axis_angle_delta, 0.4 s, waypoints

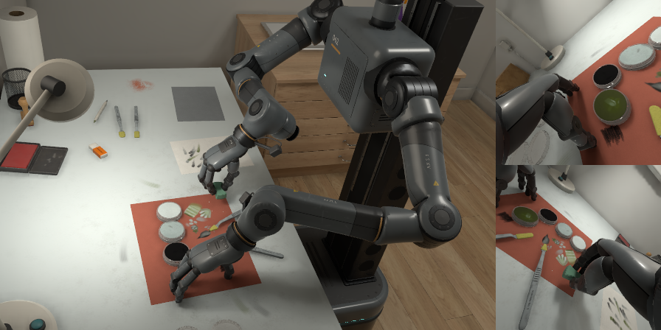R 476 156 48, 0 0 -100, 100 8 0, 15, tips 17 32 124, 25 63 125, 6 62 125, -13 40 65. L 564 404 14, 3 1 -100, -100 -7 -3, 96, tips 18 9 121, 29 -106 123, 6 -107 124, -18 -107 121. Camera 743 1030 854, -28 -73 -62, -96 26 12

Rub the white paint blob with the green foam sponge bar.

right position: -0.2 2.8 -2.2; rotation: 0.30 -0.92 -0.26 0.5; gripper: 0.0; thumb: 0.0 0.3 -0.1; index: 0.0 -0.2 -0.1; middle: 0.0 -0.2 -0.1; ring: 0.0 0.0 0.0
left position: 0.1 0.0 -0.3; rotation: -0.02 -0.46 -0.89 0.5; thumb: 0.0 -0.1 0.0; middle: 0.0 0.0 0.0
